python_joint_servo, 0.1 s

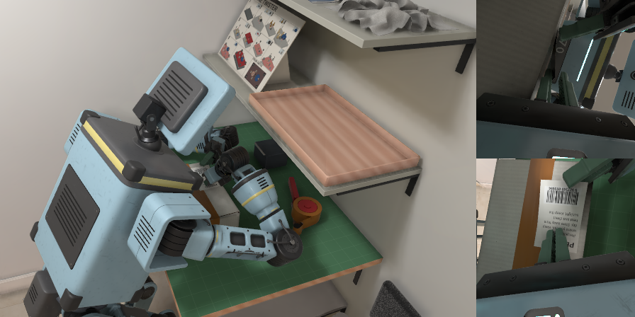R joints 96 26 -54 130 -93 86 -2, 352 7 961, -7 58 -81, 99 13 1, 3. L joints 87 26 -54 85 -33 110 19, 384 91 967, -90 -43 -9, -4 -13 99, 13. Torso joints 352. Base. Camera -289 -912 1861, 52 63 -58, 80 -60 7
right.servo_j([1.667, 0.455, -0.946, 2.264, -1.621, 1.509, -0.034])
right.gripper.move(0.003)
left.servo_j([1.521, 0.456, -0.946, 1.487, -0.575, 1.918, 0.337])
left.gripper.move(0.013)
torso.move(0.352)
base.move(0.000, 0.000, 0.000)

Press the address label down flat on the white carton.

right.servo_j([1.663, 0.455, -0.954, 2.262, -1.628, 1.511, -0.036])
right.gripper.move(0.007)
left.servo_j([1.522, 0.457, -0.945, 1.484, -0.574, 1.920, 0.337])
